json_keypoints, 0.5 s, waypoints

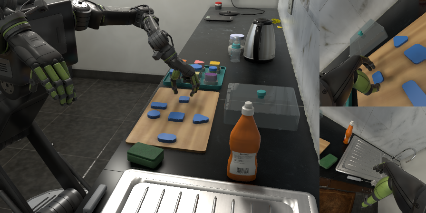R 451 -330 290, 0 0 -100, 100 0 0, 96, tips 15 -12 123, 21 106 124, 4 106 125, -13 107 122, -28 104 102. L 463 318 49, -1 1 -100, -96 -28 0, 47, tips 15 -16 124, 23 -78 125, 6 -78 125, -10 -40 66, -22 -39 60. Base. Camera 1033 -844 602, -46 78 -43, 87 50 -1
{"right": {"points": [451.7, -330.2, 410.2, 393.4, -330.1, 290.3, 509.4, -330.1, 290.0], "thumb": [15.0, -12.0, 123.1], "index": [21.1, 105.6, 124.2], "middle": [4.0, 106.3, 125.3], "ring": [-12.5, 106.7, 121.6], "little": [-28.1, 104.4, 102.2]}, "left": {"points": [463.6, 317.3, 168.5, 430.5, 308.5, 48.7, 495.2, 327.4, 48.4], "thumb": [15.2, -15.7, 124.0], "index": [23.5, -78.0, 125.0], "middle": [6.3, -78.3, 125.5], "ring": [-9.8, -40.3, 66.2], "little": [-21.6, -39.2, 59.7]}, "base": [0.0, 0.0, 0.000]}

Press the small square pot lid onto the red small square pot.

{"right": {"points": [451.8, -330.3, 410.0, 393.6, -330.2, 290.1, 509.6, -330.2, 289.9], "thumb": [14.9, -12.0, 123.1]}, "left": {"points": [462.9, 318.7, 153.5, 430.0, 309.3, 33.7, 494.8, 327.6, 33.4], "thumb": [15.3, -15.5, 124.0], "index": [23.5, -78.2, 125.1], "middle": [6.3, -78.1, 124.8], "ring": [-9.9, -40.3, 66.3], "little": [-21.4, -39.3, 59.8]}}
